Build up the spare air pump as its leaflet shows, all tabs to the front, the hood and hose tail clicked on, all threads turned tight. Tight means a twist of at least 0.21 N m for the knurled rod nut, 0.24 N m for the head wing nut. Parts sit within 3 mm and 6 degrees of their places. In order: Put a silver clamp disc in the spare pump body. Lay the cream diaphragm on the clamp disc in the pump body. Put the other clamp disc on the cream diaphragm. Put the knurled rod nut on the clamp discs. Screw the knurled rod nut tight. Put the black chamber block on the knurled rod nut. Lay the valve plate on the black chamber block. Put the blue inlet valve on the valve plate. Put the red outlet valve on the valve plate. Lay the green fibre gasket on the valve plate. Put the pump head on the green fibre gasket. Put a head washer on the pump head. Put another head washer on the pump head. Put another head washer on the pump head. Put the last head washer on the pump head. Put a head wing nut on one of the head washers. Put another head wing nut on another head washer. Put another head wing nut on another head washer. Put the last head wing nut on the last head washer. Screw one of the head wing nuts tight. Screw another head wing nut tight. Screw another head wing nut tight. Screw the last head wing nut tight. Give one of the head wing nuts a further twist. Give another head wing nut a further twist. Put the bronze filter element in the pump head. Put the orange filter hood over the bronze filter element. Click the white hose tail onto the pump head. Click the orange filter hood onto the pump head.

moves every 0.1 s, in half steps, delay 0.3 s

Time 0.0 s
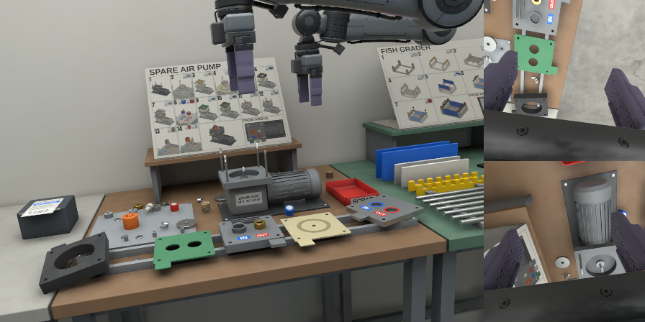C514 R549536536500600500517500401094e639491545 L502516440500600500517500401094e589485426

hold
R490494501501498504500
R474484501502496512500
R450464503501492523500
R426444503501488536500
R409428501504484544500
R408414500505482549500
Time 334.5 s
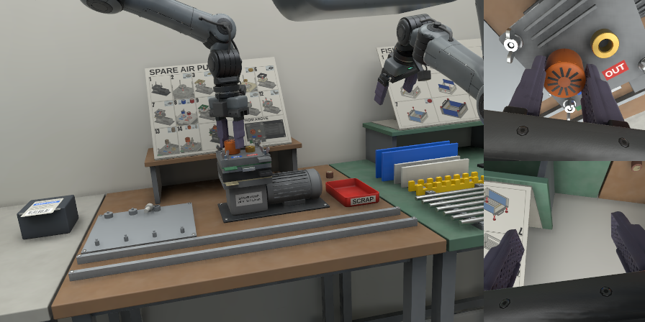C514 R611537545498579561409523466094e623531430 L492558511500600500581500442040e432457484

L500508500
L500512500
L500520500
L500526500
L500530500
L498530501
hold
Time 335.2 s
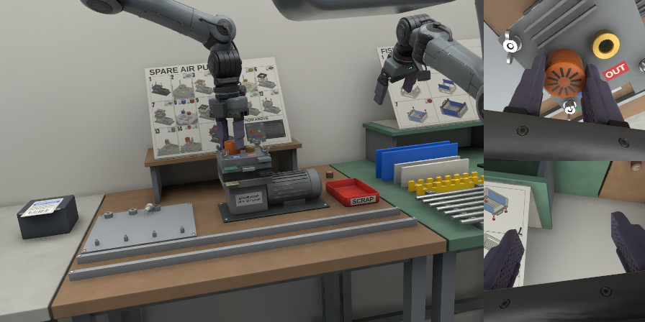C514 R610537545498579561409523466094e623531430 L492558511500600500581500442040e432457484

hold
hold
L497514500
L498508501
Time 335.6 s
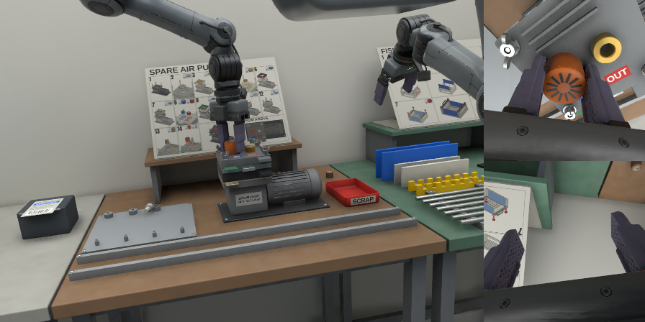C514 R611537545498579561409523466094e623531430 L492560511500600500581500442040e433458484

L498504501500500500500
L498498501
hold
hold
L498498501500500500510
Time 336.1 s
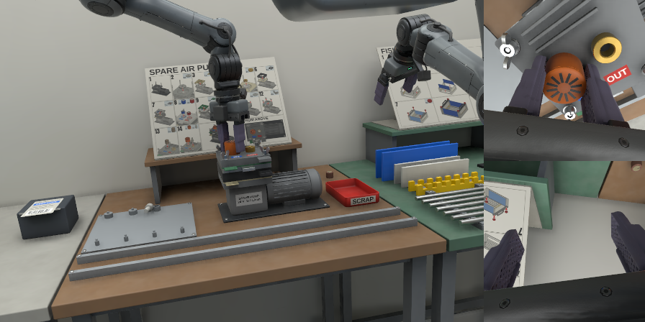C514 R611537545498579561409523466094e623531430 L492560511500600500581500442040e433458484

hold
hold
hold
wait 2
L500490500
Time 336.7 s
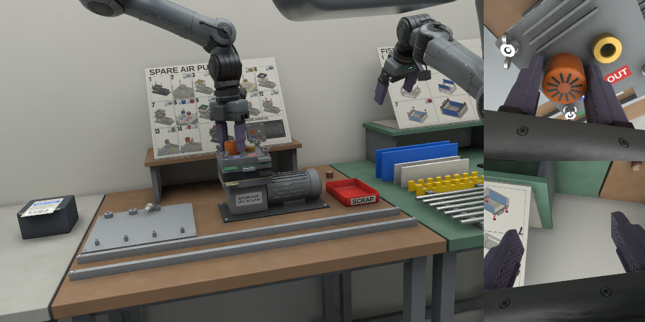C514 R611537545498579561409523466094e623531430 L492560512500600500581500442045e433458484

L497478500
L486462502509496498500
L471450503520490496500
L441450505532484494500e432470405
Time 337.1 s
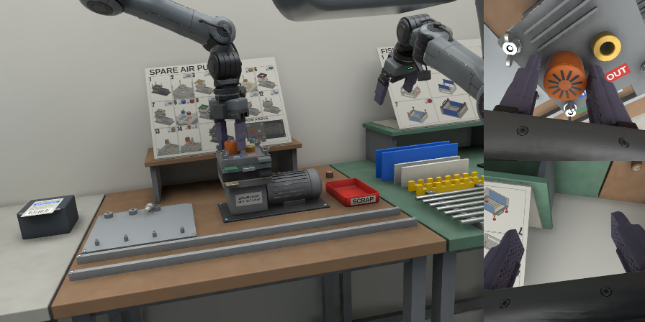C514 R611537545498579561409523466094e623531430 L492558512500600500581500442050e432458484

L414454510542480491500
L402476505543480489500
L396498502542480488500
L395514503541482486500
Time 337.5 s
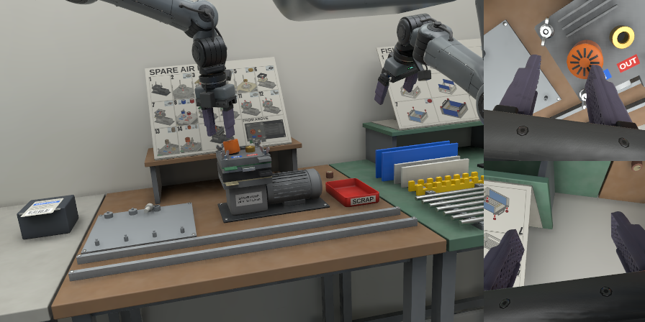C514 R611537545497579561409523466094e623531430 L483548513504598519586507450050e423452472

L393528504538484486500
L398542503536486487500
L405554502536486487500
L415568502535488486500
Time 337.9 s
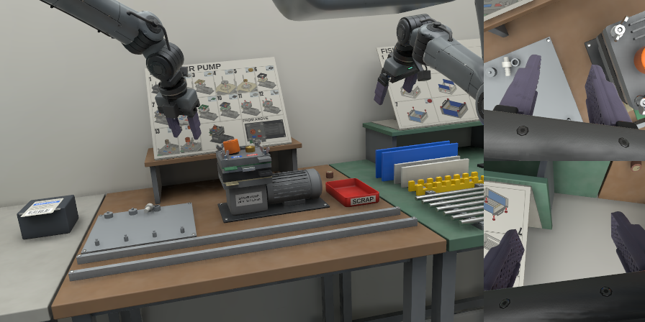C514 R611537545497579561409523466094e623531430 L463548514507589546593511464050e411453432

L423578502532490486500
L436586502528490487500
L446594501526492488500e510574567
L459596501524494488500e520592567
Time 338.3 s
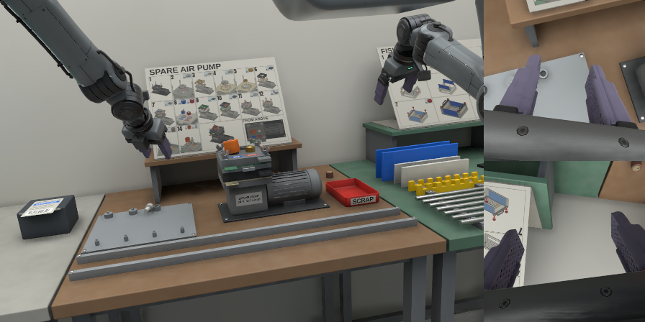C514 R611537545498579561409523466094e623531430 L440561514510571570597508478050e411454419

L472592498521494487500e531600561
L484568500516496491500
L496546501510498494500
L498524501
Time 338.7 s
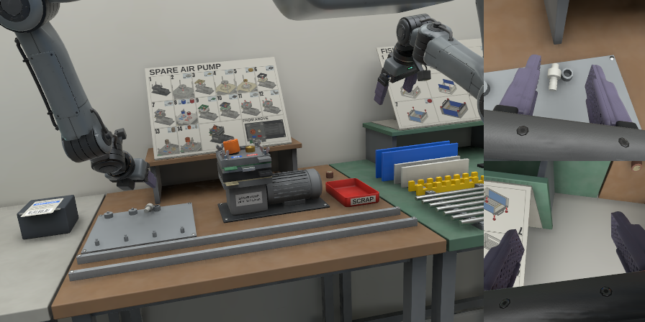C514 R611537545498579561409523466094e623530430 L429578514511557581599503485050e413469432

hold
L500502500
hold
hold
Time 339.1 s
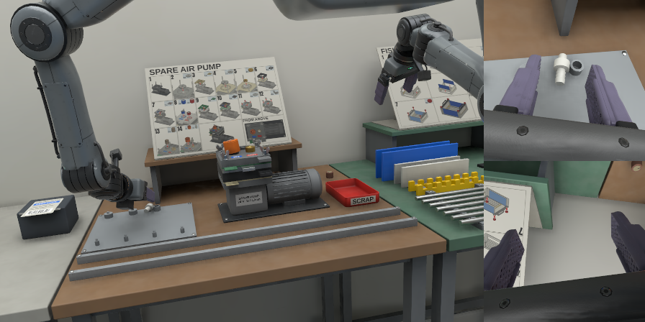C514 R611537545498579561409523466094e623530430 L427589514512549586599499486050e418482438

hold
L500502500500500500480
hold
hold
hold
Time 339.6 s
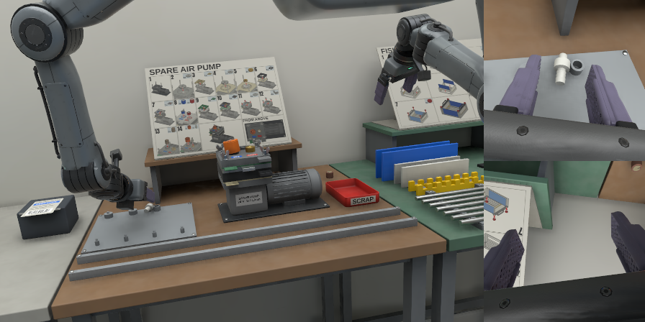C514 R611537545498579561409523466094e623530430 L427589514512550586599499487050e418482438

hold
hold
L501506504
L503520513
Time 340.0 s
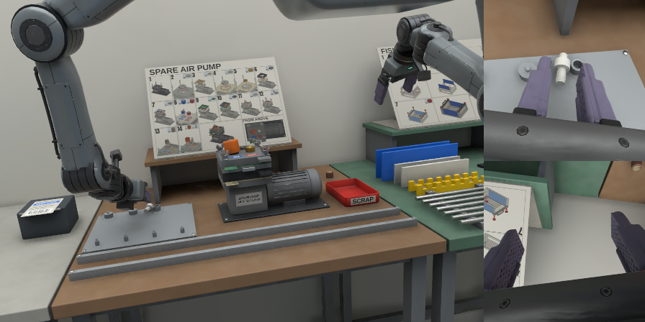C514 R611537545498579561409523466094e623530430 L427589515512550586599499487030e418482438

L506534519
L505540522
L504534517500500503500
L502522512
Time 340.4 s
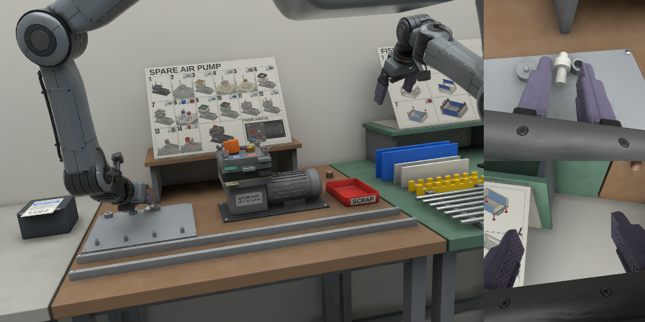C514 R611537545498579561409523466094e623530430 L427591516512550586599499487030e420484439

L498512507
hold
hold
L500500500
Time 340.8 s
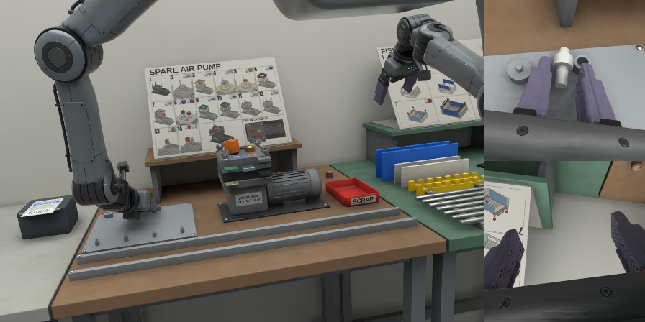C514 R611537545498579561409523466094e623530430 L428599520512550586599500486030e424492443

hold
L500500500500500500471
hold
hold
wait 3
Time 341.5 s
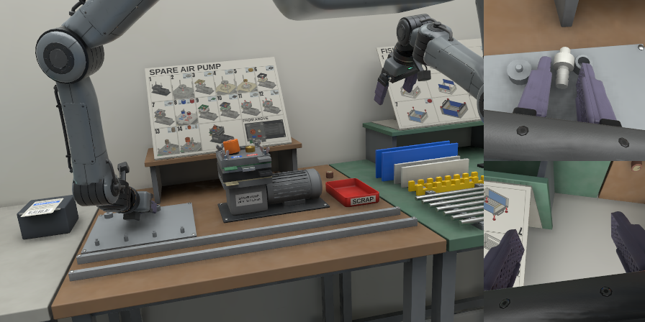C514 R611537545498579561409523466094e623530430 L428599520512550586599500486024e425492443

hold
hold
L500494497
L501484492
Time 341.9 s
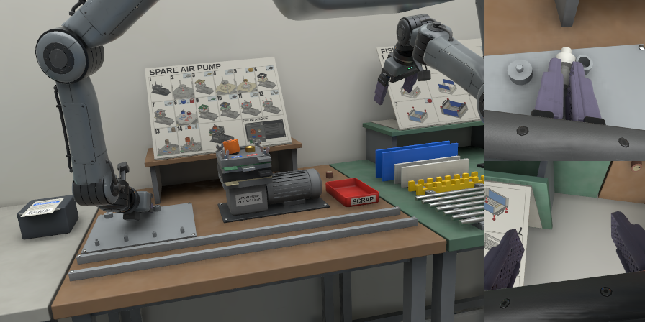C514 R611537545498579561409523466094e623530430 L428599520511550586599501487010e425492443

L502464487497500500500
L507444484492500497500
L512422487484500493500
L523408490475500492500
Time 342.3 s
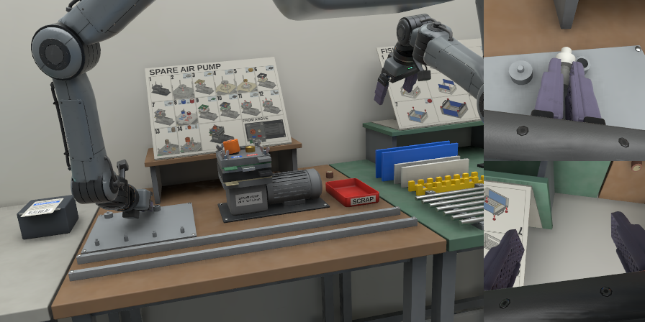C514 R611537545498579561409523466094e623530430 L428596519511550586599500487010e423490442

L536404496471500491500
L548406498467500489500
L560408499464498489500
L565412499461496488500
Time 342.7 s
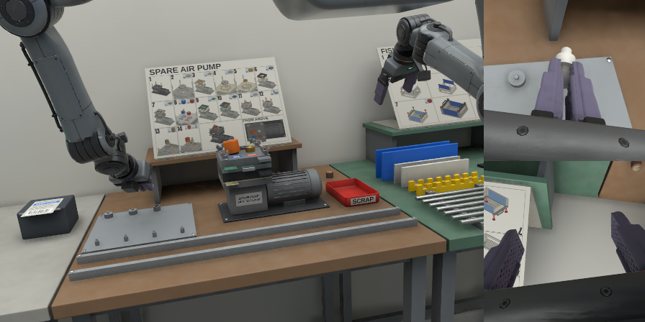C514 R611537545498579561409523466094e623530430 L432579516513561578599494488010e414470434

L572422499458496491500
L581428499455496491500
L589438500454494492500
L592448500452492493500e503496605
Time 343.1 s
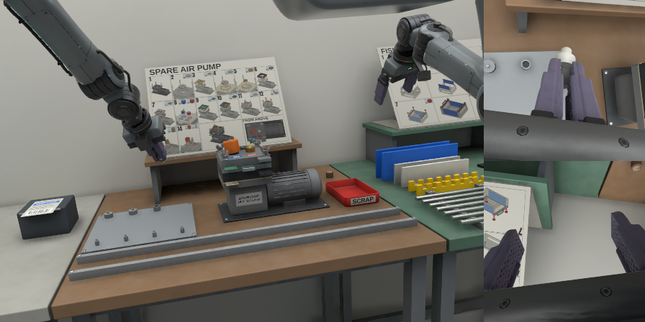C514 R611537545498579561409523466094e623530430 L445559516517579559598483494011e411455422

L599458499449490496500
L602466499445490497500
L608480497443488498500
L611492497440486501500e576496672
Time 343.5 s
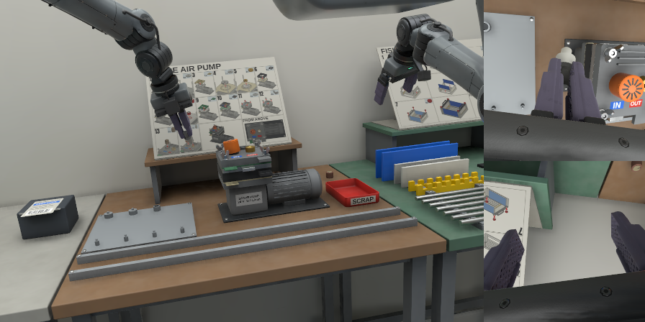C514 R611537545498579561409523467094e623530430 L465546515520593530597477505011e411454434

L610506496436486505500e602486671
Re497502500 L600514496434488506500e621476657
L577522495444490506500e615480620
L553528497458492507500e598492584
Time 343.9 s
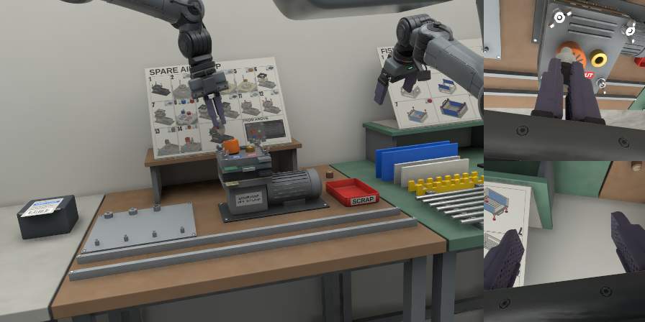C514 R611537545498579561409523467094e624530430 L489543514520597490596483523011e421453469

Re496504501 L527526495475494505500e563500546
L510514499e524498519
L501508502499500498500e506498508
L500506497499500498500e502502499
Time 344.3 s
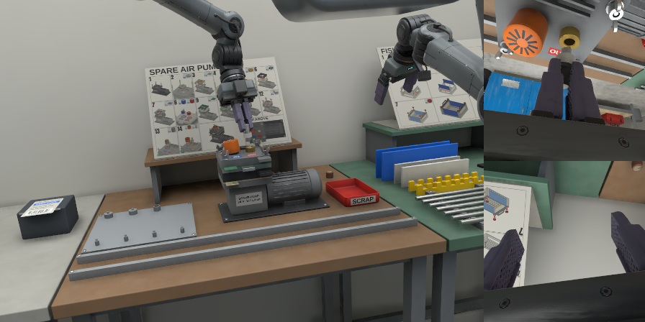C514 R611537545498579561409523466094e623531430 L504549514517588455594499533011e446449497

hold
hold
L498502501
L498506501
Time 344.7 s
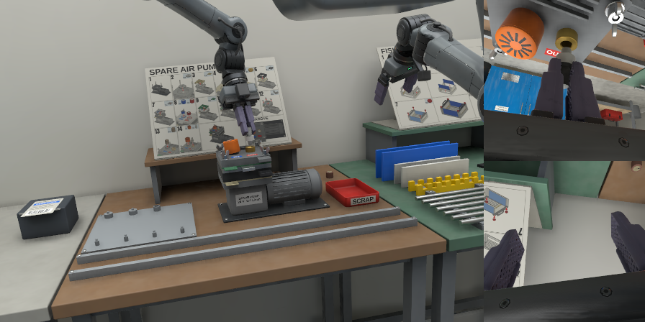C514 R611537545498579561409523466094e623530430 L504550513517587453594500534011e450449499

L500510500498500501500
L500512500
L500512500
L500512500
L500512500
